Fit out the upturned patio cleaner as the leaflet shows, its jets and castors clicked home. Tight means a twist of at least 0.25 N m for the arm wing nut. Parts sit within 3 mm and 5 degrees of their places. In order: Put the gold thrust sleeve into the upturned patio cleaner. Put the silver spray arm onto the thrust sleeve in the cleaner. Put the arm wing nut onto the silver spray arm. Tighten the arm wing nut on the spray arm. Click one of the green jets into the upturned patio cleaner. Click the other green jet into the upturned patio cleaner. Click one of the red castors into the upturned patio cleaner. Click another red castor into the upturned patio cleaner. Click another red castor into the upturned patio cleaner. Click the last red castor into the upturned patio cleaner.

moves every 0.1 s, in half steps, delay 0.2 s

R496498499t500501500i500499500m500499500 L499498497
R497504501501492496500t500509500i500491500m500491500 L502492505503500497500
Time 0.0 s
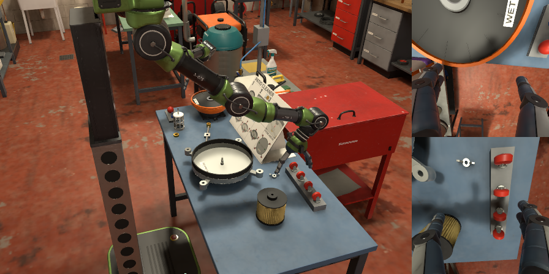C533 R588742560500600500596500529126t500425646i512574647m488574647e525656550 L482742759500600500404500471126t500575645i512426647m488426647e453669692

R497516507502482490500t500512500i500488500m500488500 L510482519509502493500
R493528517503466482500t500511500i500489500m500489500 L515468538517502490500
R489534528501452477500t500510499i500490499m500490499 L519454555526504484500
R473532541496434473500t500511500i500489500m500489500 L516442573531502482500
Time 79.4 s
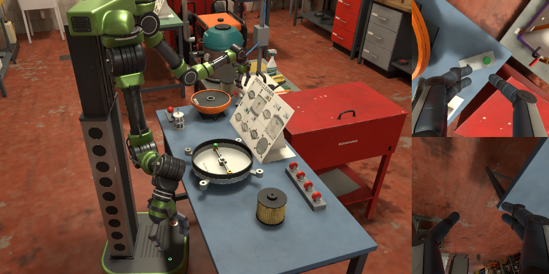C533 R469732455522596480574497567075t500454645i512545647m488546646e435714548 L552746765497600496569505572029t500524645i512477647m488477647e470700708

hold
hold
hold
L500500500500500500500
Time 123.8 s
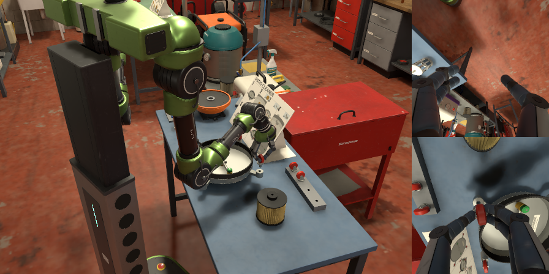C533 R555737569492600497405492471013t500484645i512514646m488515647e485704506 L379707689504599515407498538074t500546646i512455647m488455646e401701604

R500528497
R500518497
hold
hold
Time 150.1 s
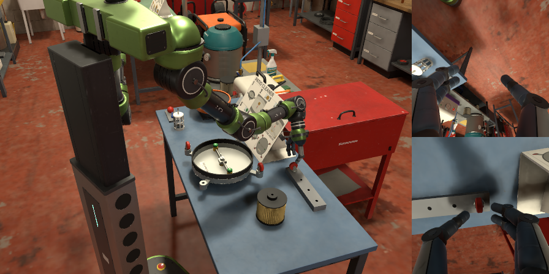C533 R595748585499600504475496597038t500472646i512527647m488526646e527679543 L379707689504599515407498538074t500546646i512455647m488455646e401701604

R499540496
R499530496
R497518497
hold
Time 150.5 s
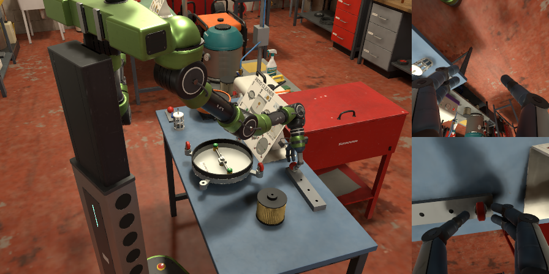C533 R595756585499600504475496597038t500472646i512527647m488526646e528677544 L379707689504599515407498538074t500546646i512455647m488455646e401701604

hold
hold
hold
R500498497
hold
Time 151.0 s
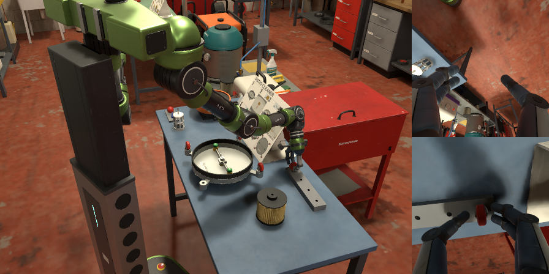C533 R595759585499600504475496597038t500472646i512527647m488526646e529677544 L379707689504599515407498538074t500546646i512455647m488455646e401701604

R500498497
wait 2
R500498497501500501500t500506500i500494500m500496501
R501498499
Rt500506500i500494500m500496501
Rt500506500i500494500m500494500
Rt500506500i500494500m500494500
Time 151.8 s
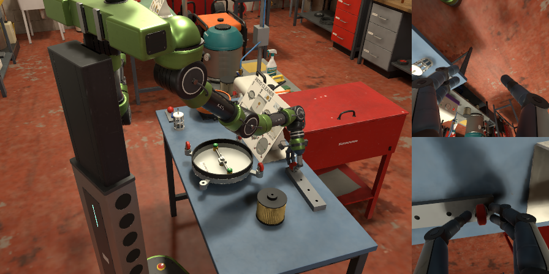C533 R595759585499600505475495597029t500477646i512522647m488523647e529676544 L379707689504599515407498538074t500546646i512455647m488455646e401701604

Rt500506500i500494500m500494500
Rt500506500i500494500m500494500
Rt500501500i500498500m500494500
Rt500502499i500497499m500498499
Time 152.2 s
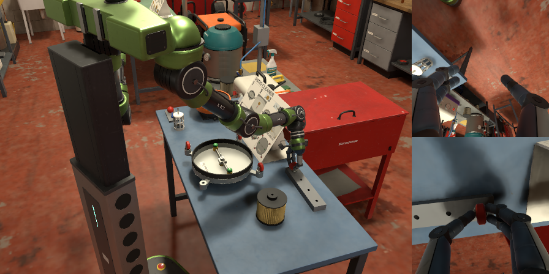C533 R595759585499600505475495597017t500483646i512517647m488517647e530676544 L379707689504599515407498538074t500546646i512455647m488455646e401701604

Rt500509496i500493497m500494497
Rt500515493i500489495m500490495
Rt500514494i500490496m500490496
Ri500490496
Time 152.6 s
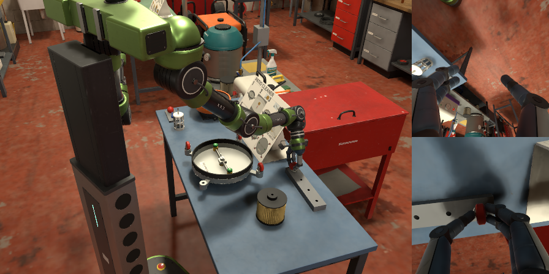C533 R595759585499600505475495597015t500484646i512515647m488516647e530676544 L379707689504599515407498538074t500546646i512455647m488455646e401701604

hold
R497486497
R497464497
R496434496501498501500
R488406492501490501500
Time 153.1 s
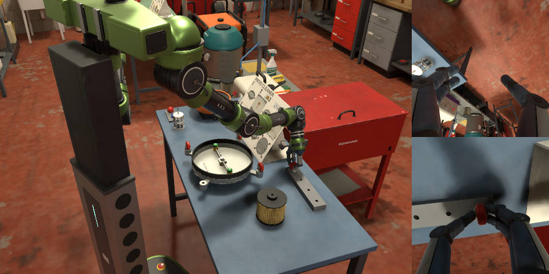C533 R595759585499600505475495597013t500485645i512515647m488515646e529676544 L379707689504599515407498538074t500546646i512455647m488455646e401701604

R469390487503474503500t500513495i500489496
R442384477504450502500t500515494i500488495m500489496
R412390469504428502500t500517493i500486494m500487495
R386404457501410501500
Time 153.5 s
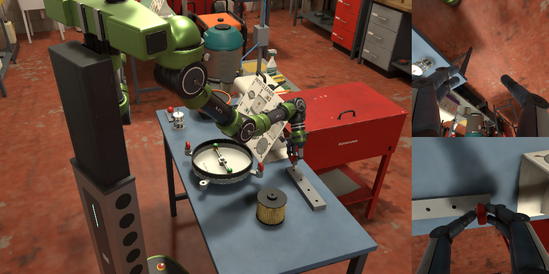C533 R594746585498600506471494595013t500485645i512515647m488515646e525681541 L379707689504599515407498538074t500546646i512455647m488455646e401701604

R367420451500398500500
R354438446500394500500t500516493
R344452444500394500500
R339464441499400501500
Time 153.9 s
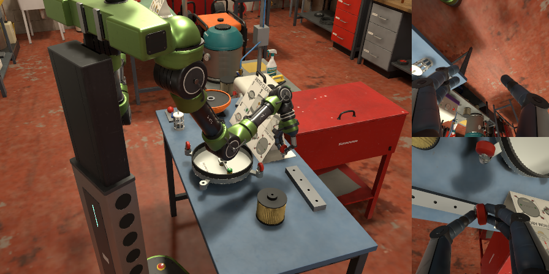C533 R578731580495600506434492574013t500485645i512515647m488515646e510694530 L379707689504599515407498538074t500546646i512455647m488455646e401701604

R336474441499406501500
R335484439500414500500
R333492441500424500500
R333500441500434500500
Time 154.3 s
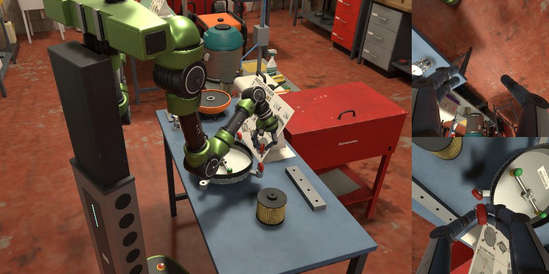C533 R553724571492600502404492528013t500485645i512515646m488515646e491702514 L379707689504599515407498538074t500546646i512455647m488455646e401701604

R334506442500444503500
R340514442500456503500
R350522447500466503500
R367528451500476503500
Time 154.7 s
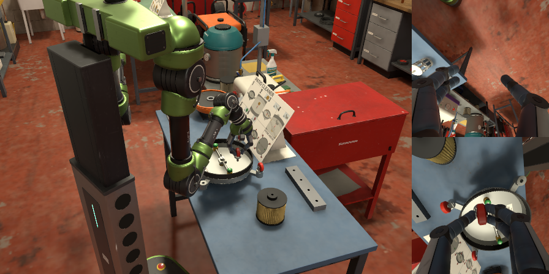C533 R527723562493600499401493490013t500485645i512515646m488515646e475704493 L379707689504599515407498538074t500546646i512455647m488455646e401701604

R385532459500484503500
R406534464501490504500
R426538472
R447538480
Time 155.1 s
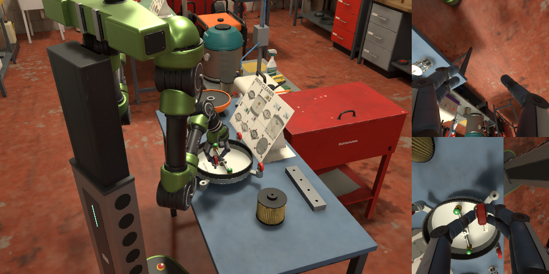C533 R504727554493600497404492474013t500485645i512515646m488515646e473700472 L379707689504599515407498538074t500546646i512455647m488455646e401701604

R467534487
hold
R493510495500500500500
hold
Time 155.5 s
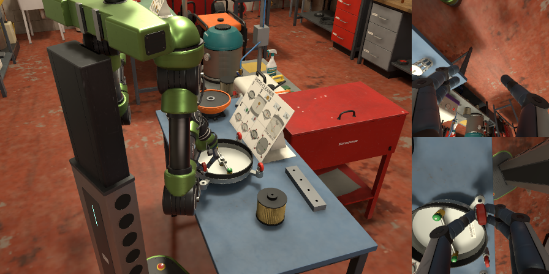C533 R494733551492600498404491472013t500485645i512515647m488515646e478697464 L379707689504599515407498538074t500546646i512455647m488455646e401701604

hold
hold
hold
hold
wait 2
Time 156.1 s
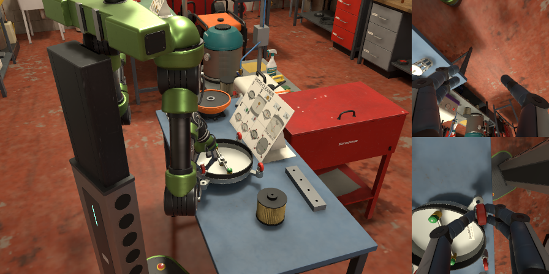C533 R494734551492600497404491472013t500485645i512515647m488515646e478697463 L379707689504599515407498538074t500546646i512455647m488455646e401701604

R500500500
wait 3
R500512497500498500500
R500524497500496500500
R502536496500494500500
R500540497501494499500
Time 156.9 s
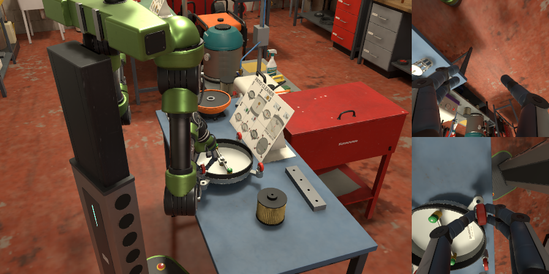C533 R494735551492600497404491472013t500485645i512515646m488515646e478697463 L379707689504599515407498538074t500546646i512455647m488455646e401701604

R500538497
R500530497
R500518497
hold
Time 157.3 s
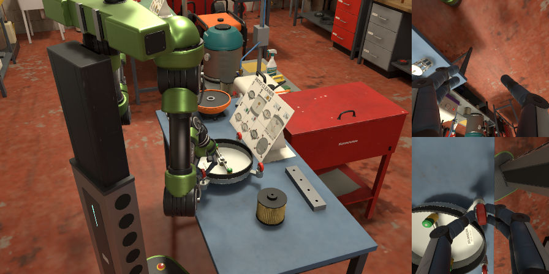C533 R494741551492600497405492469013t500485645i512515646m488515646e478696461 L379707689504599515407498538074t500546646i512455647m488455646e401701604

hold
hold
hold
R499502499t500521490i500481492m500482492
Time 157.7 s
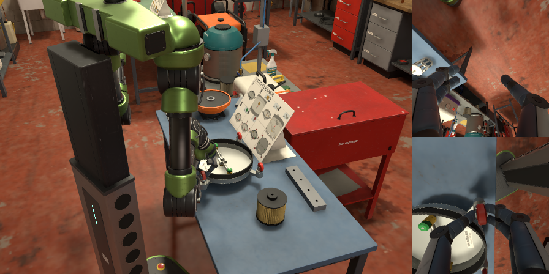C533 R494743551492600498405492469013t500485645i512515647m488515646e478696461 L379707689504599515407498538074t500546646i512455647m488455646e401701604

R499506499t500523489i500480491m500481492
R499510499i500479491m500480492
R499512499
R500512497
R500512497
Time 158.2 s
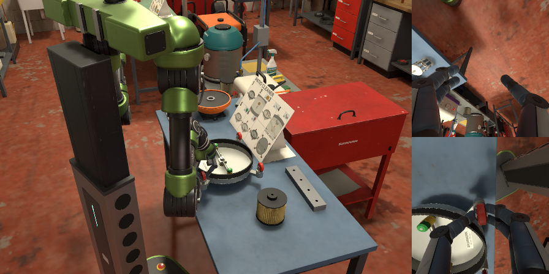C533 R494744551492600498405492469012t500486645i512515646m488515646e478696461 L379707689504599515407498538074t500546646i512455647m488455646e401701604

R500510497
R500512497
R500512497
R500512497
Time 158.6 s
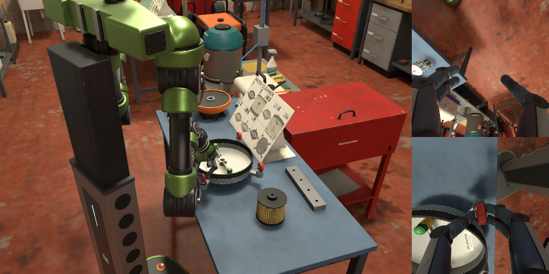C533 R494746551492600498405492469012t500485645i512515646m488515646e478695461 L379707689504599515407498538074t500546646i512455647m488455646e401701604

R499512499
R499516499
R499520499
R499522499
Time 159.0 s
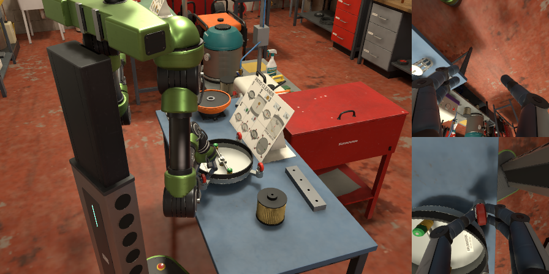C533 R494747551492600498405492468012t500485645i512515646m488515646e478695460 L379707689504599515407498538074t500546646i512455647m488455646e401701604

R499524499t500524488i500480492m500481492
R497528500499500501500
R499500499
R499498499
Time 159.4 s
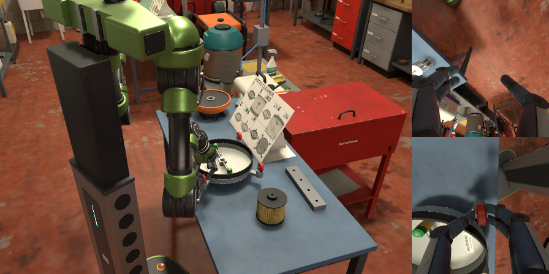C533 R494748551493600498405492468012t500486644i512515646m488515646e478695460 L379707689504599515407498538074t500546646i512455647m488455646e401701604

R499500499500500500500
hold
hold
hold
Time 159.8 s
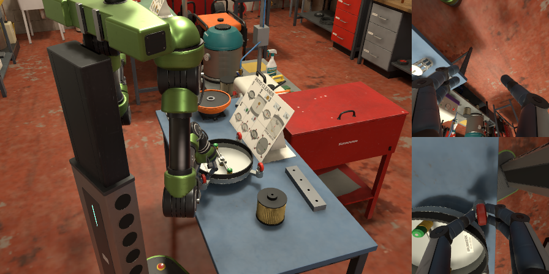C533 R494747551492600498405492468012t500486644i512515647m488515646e477695460 L379707689504599515407498538074t500546646i512455647m488455646e401701604

R497498500
R497496500
R497494500
R497494500
R497494500500500500500
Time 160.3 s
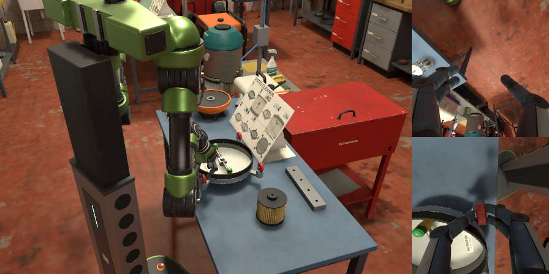C533 R494747550492600498405492468012t500485644i512515647m488515646e478695460 L379707689504599515407498538074t500546646i512455647m488455646e401701604

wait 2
R497496500t500519492i500485494m500486495
Rt500507497i500495498m500495498
Rt500499500i500501500m500501500
R497492500t500498500i500502500m500502500
R499476499t500497500i500503500m500503500
R500456503t500497500i500504500m500504500
R507440523497500506500t500488500i500514499m500512500
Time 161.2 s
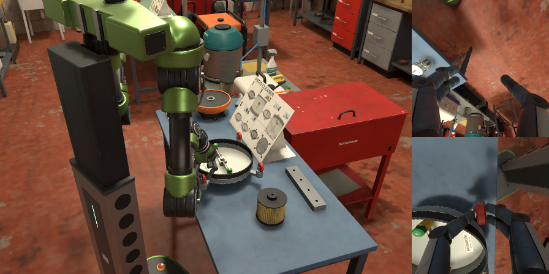C533 R494747550492600498405492468017t500483645i512516647m488516646e478695460 L379707689504599515407498538074t500546646i512455647m488455646e401701604

R513432542495500512500t500480500i500520499m500520500
R516426548492500524500t500475500i500525499m500525500
R513426532490500531500i500518500
R503434494488500532500
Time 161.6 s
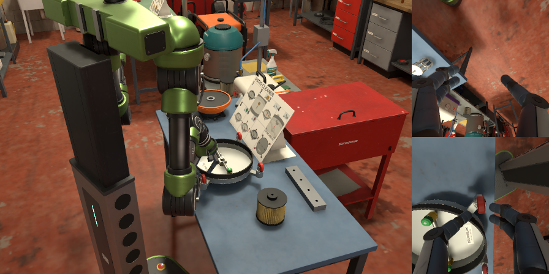C533 R494739553490599497406489469038t500472645i512528647m488526647e477697465 L379707689504599515407498538074t500546646i512455647m488455646e401701604

R492446456490500531500
R485460433492500524500
R481472428495500518500
R483482440495500512500
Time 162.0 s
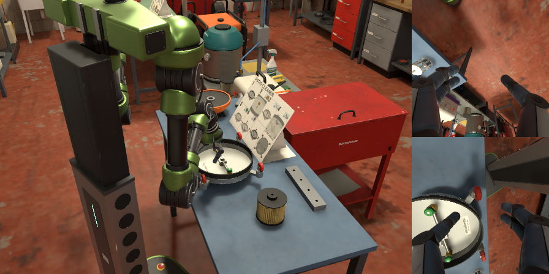C533 R495728555473596491409472470074t500454645i512545647m488544646e473701477 L379707690504599515407498538074t500546646i512455647m488455646e401701604

R487488453
R493494471
hold
hold
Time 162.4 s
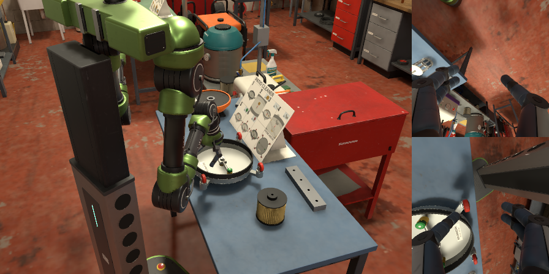C533 R492724545465593489412464471074t500454645i512545647m488545646e469699471 L379707689504599515407498538074t500546646i512455647m488455646e401701604

hold
hold
hold
hold
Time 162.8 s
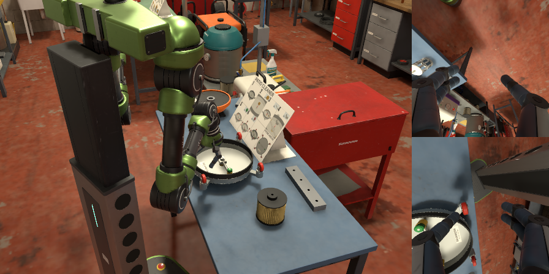C533 R492724544465593488412463471074t500454645i512545647m488545646e469699470 L379707689504599515407498538074t500546646i512455647m488455646e401701604

hold
hold
hold
hold
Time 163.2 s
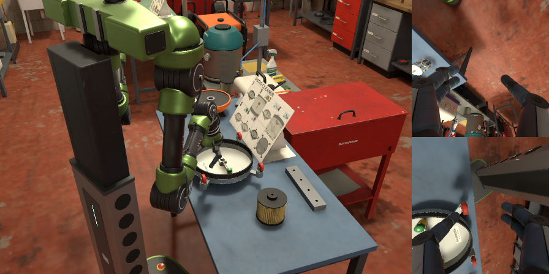C533 R492724544465593488412463471074t500454645i512545647m488545646e469699470 L379707689504599515407498538074t500546646i512455647m488455646e401701604

hold
hold
hold
hold
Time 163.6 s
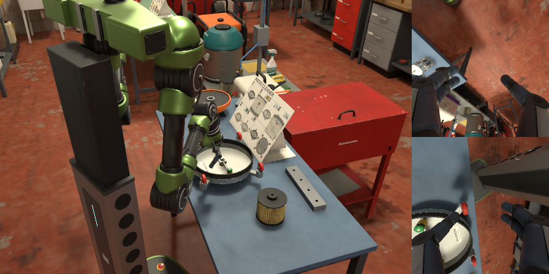C533 R492724544465593488412463471074t500454645i512545647m488545646e469699470 L379707689504599515407498538074t500546646i512455647m488455646e401701604

done
